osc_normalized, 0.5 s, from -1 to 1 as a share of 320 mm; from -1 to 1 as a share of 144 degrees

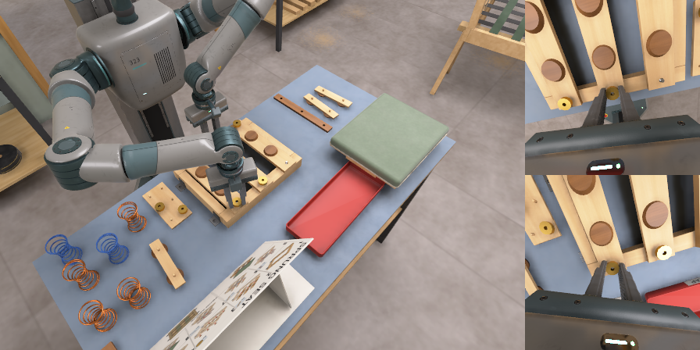R 666 -113 931, 1 0 -100, 45 89 0, 27. L 423 -2 931, 0 0 -100, -9 -100 0, 27. Base. Camera 1087 -396 1771, -42 39 -82, 70 71 -2

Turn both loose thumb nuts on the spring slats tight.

[0.001, 0.001, -0.001, 0.000, 0.000, -0.415, 0.78, 0.000, 0.000, 0.000, 0.000, 0.000, -0.417, 0.78, 0.000, 0.000, 0.000]
